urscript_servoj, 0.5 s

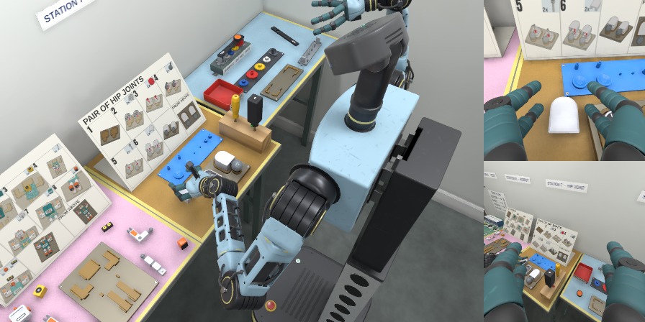R joints -3 52 75 140 -72 90 -89, 327 -329 520, 84 45 -29, 49 -87 7, 112, tips 19 -66 131, 19 66 131, -19 66 131, -19 -66 131. L joints 7 32 -44 113 -14 -55 145, 513 126 71, 82 -9 -57, -11 -99 1, 62, tips 19 39 131, 19 -39 131, -19 -39 131, -19 38 131. Torso joints 751. Base. Camera -69 662 1155, 34 -52 -79, -84 -55 0
servoj([-0.0451, 0.8996, 1.3071, 2.4521, -1.2532, 1.5715, -1.5515]) # right
rq_move(0) # right
set_thumb([0.019, -0.066, 0.131]) # right
set_index([0.019, 0.066, 0.131]) # right
set_middle([-0.019, 0.066, 0.131]) # right
set_ring([-0.019, -0.066, 0.131]) # right
servoj([0.1219, 0.5668, -0.7640, 1.9688, -0.2437, -0.9625, 2.5295]) # left
rq_move(115) # left
set_thumb([0.019, 0.039, 0.131]) # left
set_index([0.019, -0.039, 0.131]) # left
set_middle([-0.019, -0.039, 0.131]) # left
set_ring([-0.019, 0.038, 0.131]) # left
set_torso([0.751])
set_base([0.000, 0.000, 0.0000])

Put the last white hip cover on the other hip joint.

servoj([-0.0452, 0.8988, 1.3070, 2.4527, -1.2536, 1.5715, -1.5517]) # right
servoj([0.1046, 0.5505, -0.7667, 1.9139, -0.2808, -0.9127, 2.5507]) # left
rq_move(113) # left
set_index([0.019, -0.039, 0.132]) # left
set_middle([-0.019, -0.038, 0.131]) # left
